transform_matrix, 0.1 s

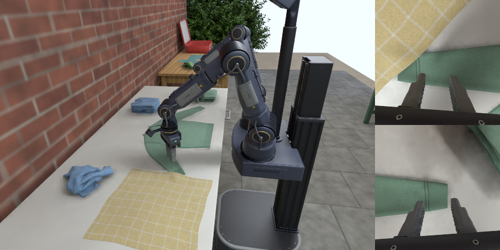R 400 -373 857, 0 0 -100, -59 -81 0, 40. L 435 292 858, 0 0 -100, 59 -81 0, 36. Base. Camera 196 1135 1457, 17 -87 -46, -98 -18 -3
right matrix: 0.809 -0.588 -0.001 0.400 -0.588 -0.809 0.000 -0.373 -0.001 0.001 -1.000 0.857; gripper: 0.040
left matrix: 0.809 0.587 -0.002 0.435 0.587 -0.809 -0.002 0.292 -0.003 0.000 -1.000 0.858; gripper: 0.036
base: 0.000 0.000 0.000

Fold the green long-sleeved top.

right matrix: 0.777 -0.630 -0.002 0.398 -0.630 -0.777 0.000 -0.377 -0.002 0.001 -1.000 0.844
left matrix: 0.778 0.629 -0.003 0.428 0.629 -0.778 -0.002 0.305 -0.003 -0.001 -1.000 0.844
